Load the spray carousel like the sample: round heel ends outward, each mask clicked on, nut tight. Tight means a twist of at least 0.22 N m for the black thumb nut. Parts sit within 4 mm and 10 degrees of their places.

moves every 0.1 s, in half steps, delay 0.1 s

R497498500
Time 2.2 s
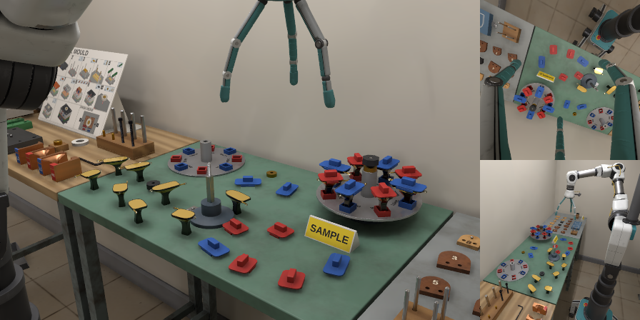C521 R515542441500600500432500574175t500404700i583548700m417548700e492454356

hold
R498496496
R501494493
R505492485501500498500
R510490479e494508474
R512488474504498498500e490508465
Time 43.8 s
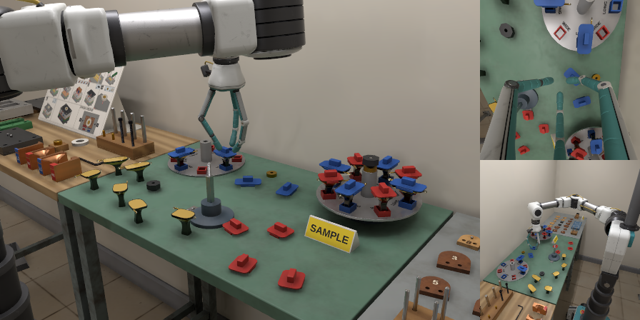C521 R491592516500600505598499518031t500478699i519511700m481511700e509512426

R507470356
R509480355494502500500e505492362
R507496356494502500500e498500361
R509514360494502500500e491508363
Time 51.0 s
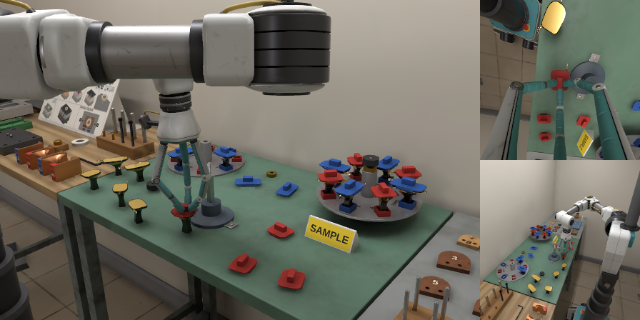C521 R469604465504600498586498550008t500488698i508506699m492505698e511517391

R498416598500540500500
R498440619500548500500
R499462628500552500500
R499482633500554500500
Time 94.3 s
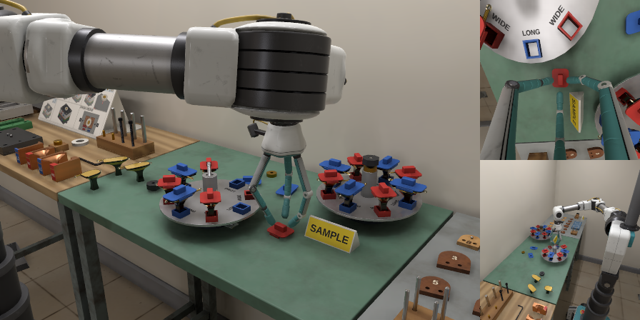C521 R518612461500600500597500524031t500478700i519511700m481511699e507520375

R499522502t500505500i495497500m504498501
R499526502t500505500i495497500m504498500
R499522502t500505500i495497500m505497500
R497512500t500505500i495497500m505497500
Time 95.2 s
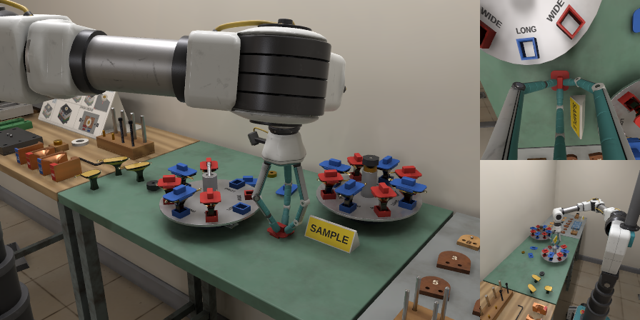C521 R518616461500600500597500524012t500487700i511507701m490506701e507522376

Rt500512497i486491494m511494495
R497494500
R497472500m511493496
R496444502
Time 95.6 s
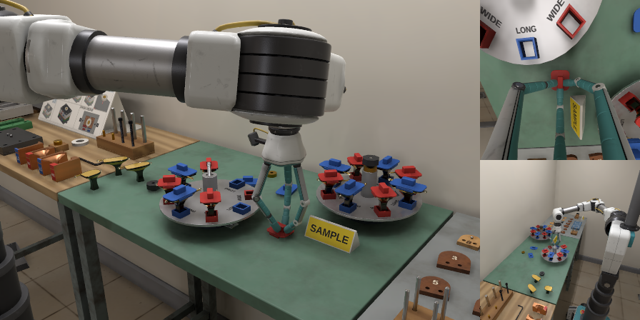C521 R518616461500600500597500524009t500489699i510507700m492505699e507522376

R488408505500504500500
R477382509500508500500e498462493
R459370517500514500500
R441370526500522500500i487490494
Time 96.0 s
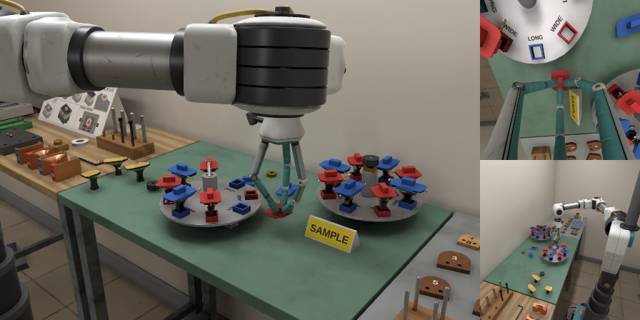C521 R517603462500600500598500522008t500489699i510507700m492505699e507519374

R420382535500530500500
R401398542500536500500
R385420549500542500500
R374440552500546500500e512470563
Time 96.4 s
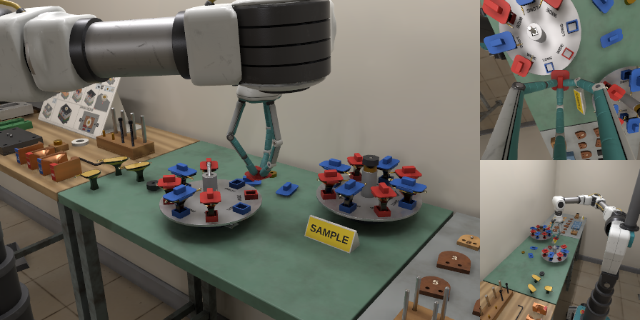C521 R505585467500600500600500506008t500489699i510506700m492505699e508512377

R368458556500550500500e513472574
R366474559502552501500i488489495m511494496e512474579
R364490557502552501500
R364498557502552501500
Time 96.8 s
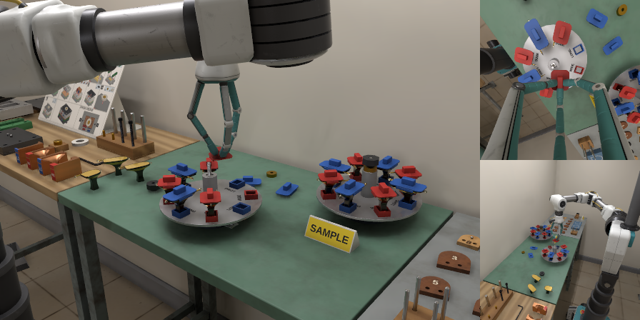C521 R485579476501600501598500480008t500489699i510506700m492505699e510508389

R364506557500554500500
R363512556500554500500
R363518559501554498500e493488625
R363522559503552500500e483488630
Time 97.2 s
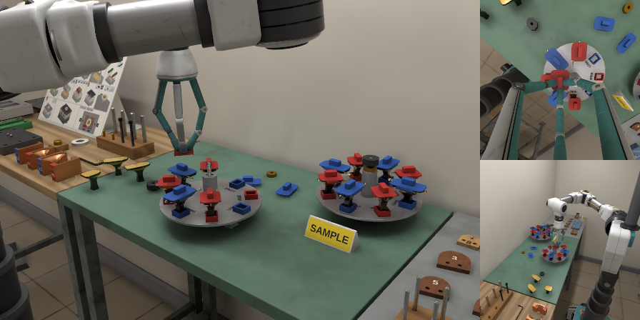C521 R465580485501600501589499454008t500489699i510506700m493505699e511505407

R364524557503552500500
R364526557503552500500
R364528557501552498500
R361532558501552498500
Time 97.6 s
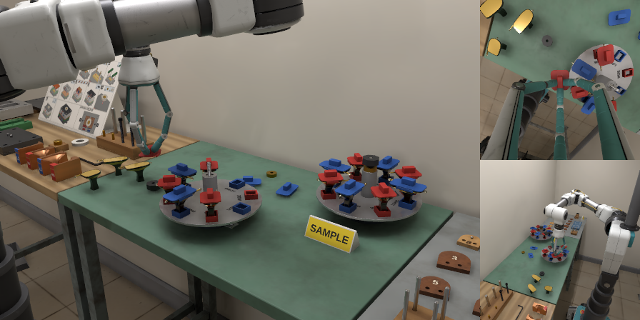C521 R444584494502600501573500431008t500489699i510506700m493505699e507503429

R363536556501552498500i487489494m509494496
R364540557503552500500
R369548554503550500500e419520628
R379554552503548500500e421526614
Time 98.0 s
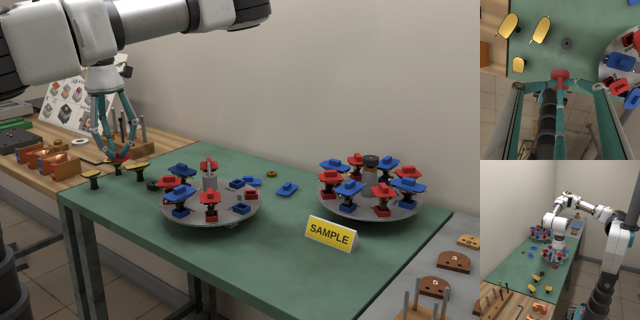C521 R423590503503600501551499414008t500489699i510506700m492505699e497504453

R404558539500538500500e432528589
R433556527500526500500
R461540514
hold
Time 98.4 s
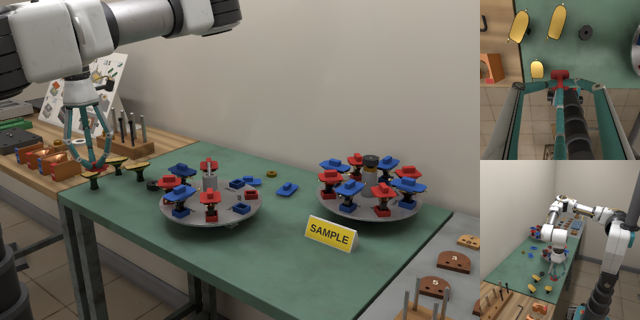C521 R409599509504600500533499406008t500489699i510506700m492505699e485508470

hold
hold
hold
R490502515503502500500
R481506531t501510496i486489493m508494496
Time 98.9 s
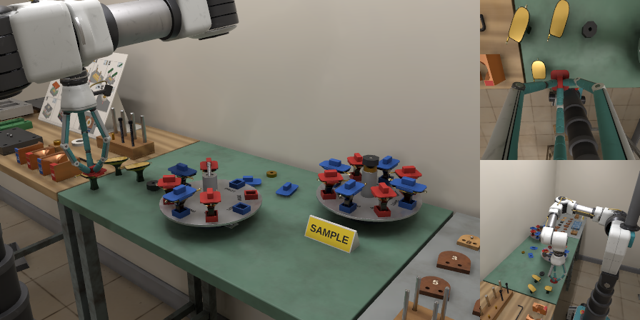C521 R408601509503600501532499405008t500489699i510506700m492505699e483510471

R469510552504504501500
R462512562504504501500
R465514557504504501500
R474514543
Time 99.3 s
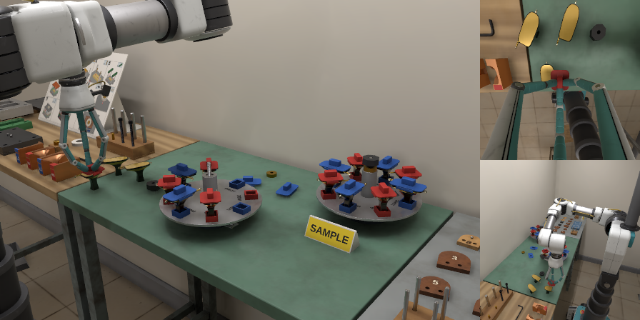C521 R404602516503600502530501405008t500488699i510505699m492504699e480511475

R484512525502502501500
R491506513
hold
hold
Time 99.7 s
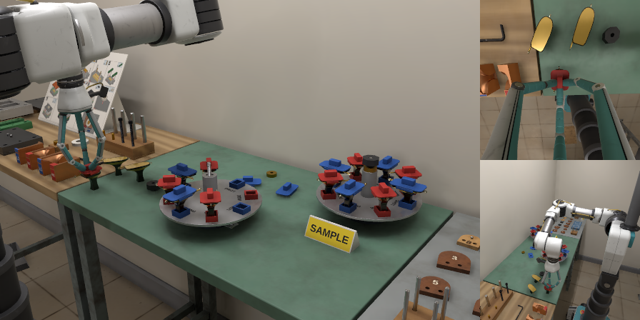C521 R401604521502600503529502404008t500488699i510505699m492504699e476513478

hold
Rt501511497i487489494m508495497
hold
R498500499500498500500
R498504499498496499500
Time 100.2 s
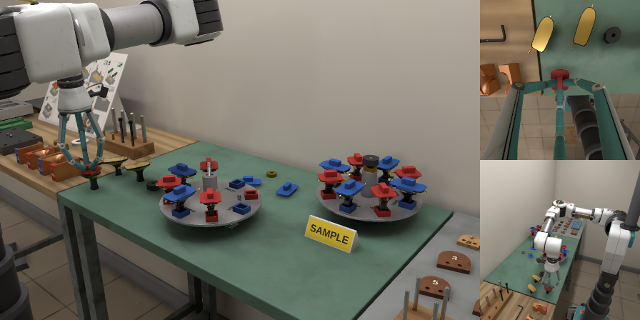C521 R401604522502600503529503404008t500488699i510505699m492504699e476513478

R498508499
R499512502t501512496i486488494
R497514500
R497514500t501512495i486487493m509494496
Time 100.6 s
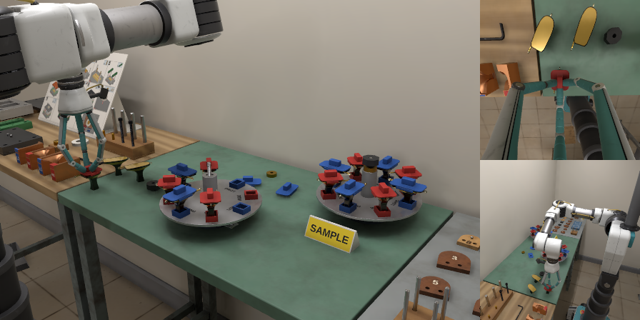C521 R401605521502600503531502405008t500488699i510505699m492504699e476514479

R497516500t501513495i484487492m510494496
R497520500t501513495i484486492m512493495
R499522502t501514496i483486492m513492495
R499526502i482490493m516491493
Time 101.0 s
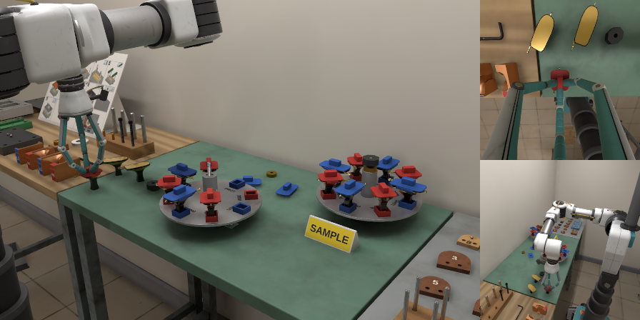C521 R401606521503600503531502405008t500489699i510505699m492504699e476515479

R499528502
hold
hold
R500522500
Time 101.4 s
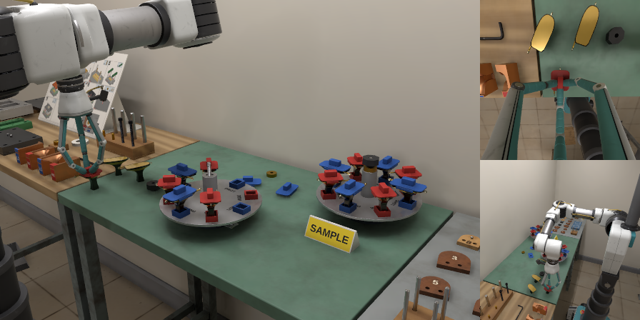C521 R401607522503600503531502405008t500490698i510506698m492505698e475515479

R501500498
R505472497497502500500
R521432491499506502500
R540396481499510502500
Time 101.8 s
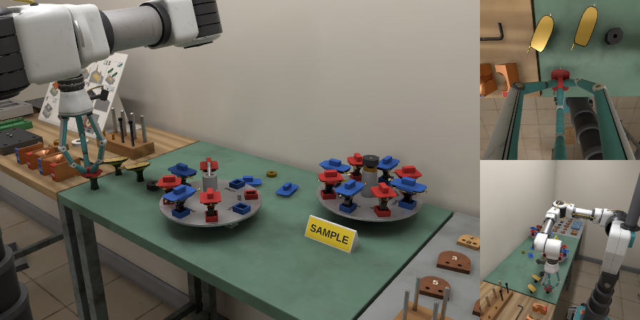C521 R402605521503600502530501405008t500489699i509507699m492505698e476515479

R567382471500516500500t500509497i487491495m511494496
R592390460500520500500
R611406453500526500500
R624422448498528499500
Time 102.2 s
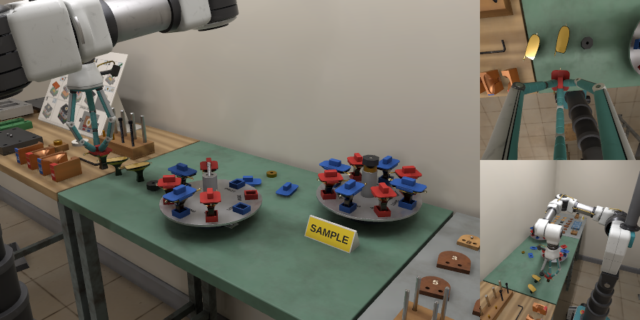C521 R412589517502600503522502403008t500489699i510507700m492505699e484506470

R632438444498530499500
R635450444498532499500
R636460443498532499500
R639466442498532499500e562490363
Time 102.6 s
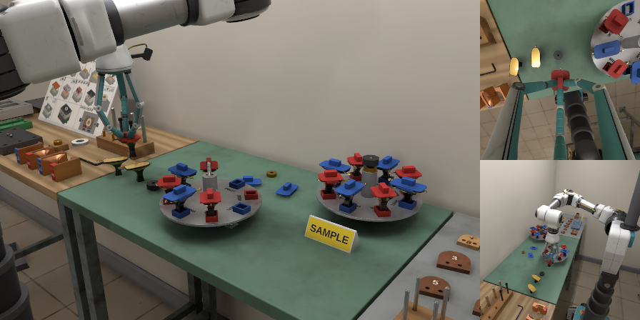C521 R433579509503600502506502400008t500489699i510507700m492505699e497501452

R640474441498532499500e554494360
R642478442498532499500e546498360
R642482442500534500500e539506359
R643486441500534500500e526508365
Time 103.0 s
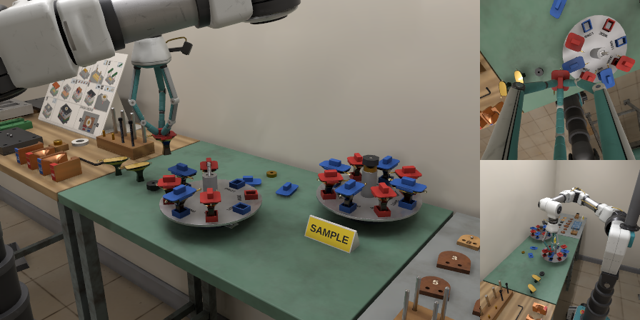C521 R456575500503600502489502401008t500489699i510507700m492505699e506499431

R641494439498534499500
R641504439498532499500
R640514444498532499500
R635528444498532499500
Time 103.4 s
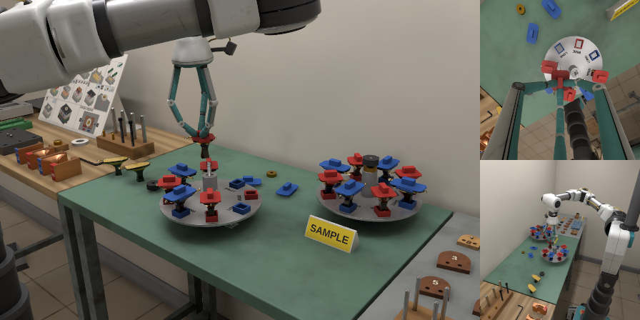C521 R478575491503600501471502404008t500489699i509507700m492505699e510501411

R617548450498528499500
R593566459498522499500
R560574473e501534459
R533570486500508497500i487490494e501528477
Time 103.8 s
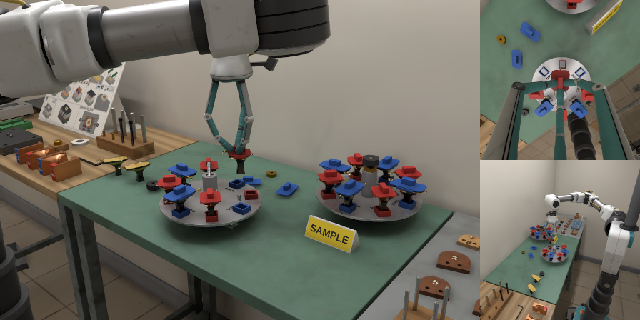C521 R496582483502600500458501409008t500489699i509507700m492505699e511506397

R514550493e500516487
hold
R500510500
hold
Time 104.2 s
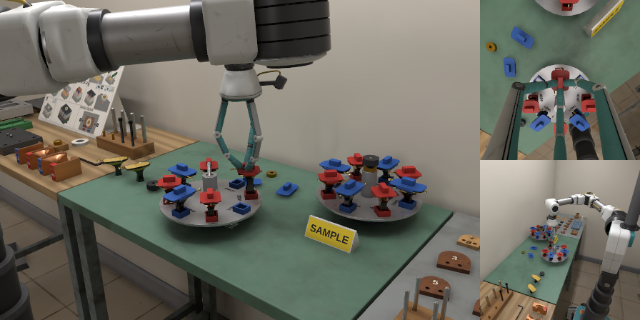C521 R500590482503600500456501410008t500489699i510507699m492505699e511509395

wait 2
R496498502
R496502502501498498500
R496506505500496497500
R496510505
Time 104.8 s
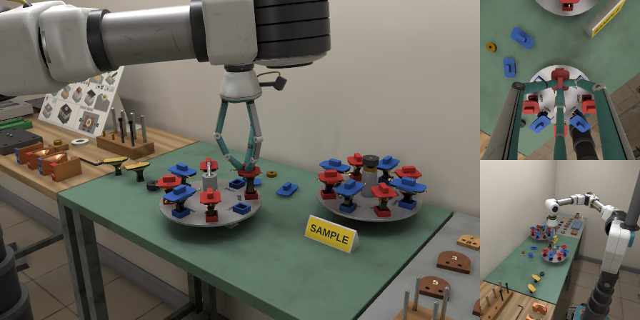C521 R500591482504600500456502410008t500489699i510507699m492505699e511509395

R496512502500496497500
R496512502
R497512500
R497512500
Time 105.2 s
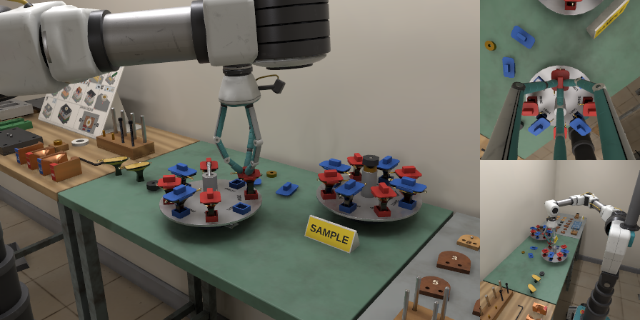C521 R500593482505600500458502409008t500489699i510507699m492505699e511510396

R497512500
R497510500
hold
hold
